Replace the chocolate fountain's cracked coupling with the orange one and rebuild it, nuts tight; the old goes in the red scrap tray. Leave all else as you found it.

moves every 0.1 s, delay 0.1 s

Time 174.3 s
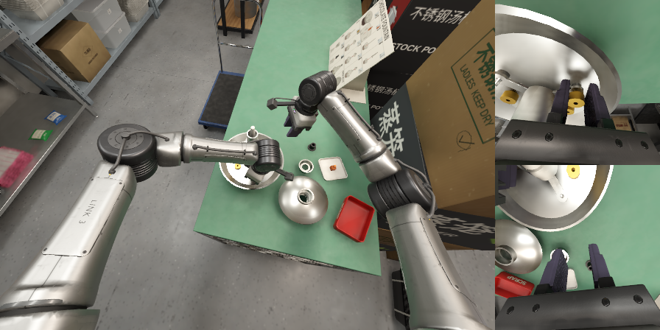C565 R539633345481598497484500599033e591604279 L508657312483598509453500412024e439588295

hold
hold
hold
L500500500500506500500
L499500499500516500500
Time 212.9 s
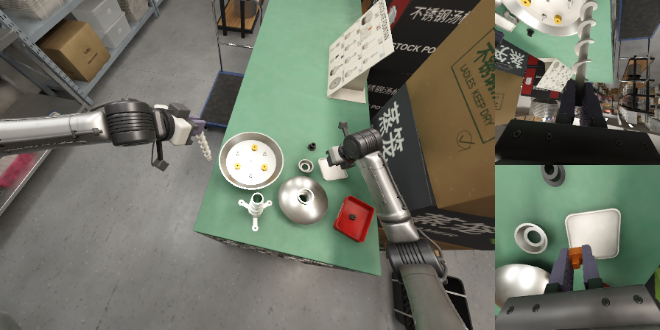C565 R580656328497598517598500521016e608632245 L470601325545571554423500564011e376553267

R434480502500491500500
R433485502500491500500
R432491501500492500500
R432496502500493500500
R432498502500493500500
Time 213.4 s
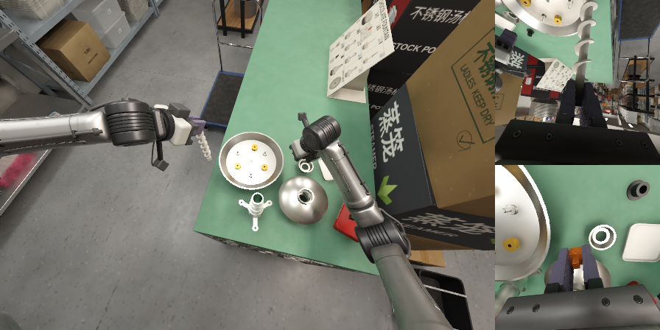C565 R545647328494599516593500537016e590632257 L470601325545571554423500564011e376552267

R432499502500493500500
R435500501500493501500
R446506501500494501500
R462513501500496500500
R482519500
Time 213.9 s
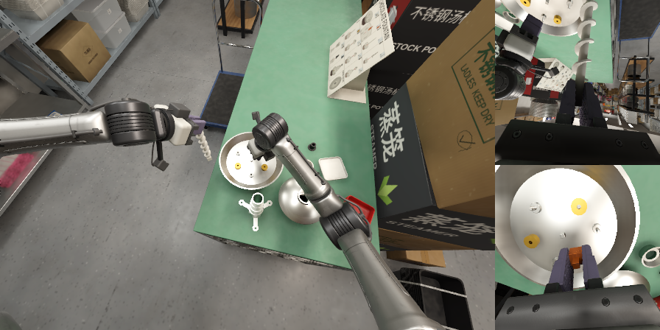C565 R511648328492599515588500548016e568631265 L470601325545571555423500564011e376552267

R495518500
R501512500
R501504500
hold
hold
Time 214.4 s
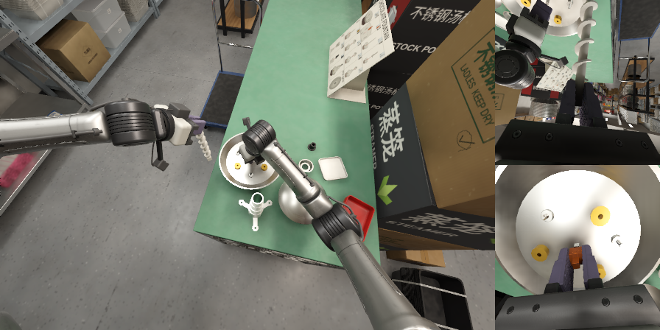C565 R507654328492599515587500549016e564632264 L470601325545571554423500564011e376552267

R500506500
R500511500
R500512500
R500510500
R500509500
